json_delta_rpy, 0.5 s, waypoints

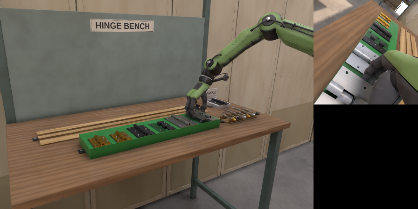R 526 -442 65, -7 -3 -100, 86 50 -7, 49, tips 15 14 124, 24 79 125, 6 79 125, -10 43 56. Base. Camera 743 630 431, -3 -96 -29, -100 2 2

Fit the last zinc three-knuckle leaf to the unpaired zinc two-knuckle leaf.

{"arm": {"position": {"x": 0.0, "y": 0.0, "z": -8.0}, "rotation": {"roll": -1.6, "pitch": 0.6, "yaw": 0.0}, "grip": 0.36, "thumb": {"thumb_x": 1.0, "thumb_y": 14.4, "thumb_z": -1.9}, "index": {"index_x": -0.1, "index_y": -7.2, "index_z": -0.8}, "middle": {"middle_x": -0.2, "middle_y": -7.4, "middle_z": -1.4}, "ring": {"ring_x": 0.0, "ring_y": 0.0, "ring_z": -0.1}}, "base": {"forward": 0.1, "left": 0.0, "turn_left": 0.0}}
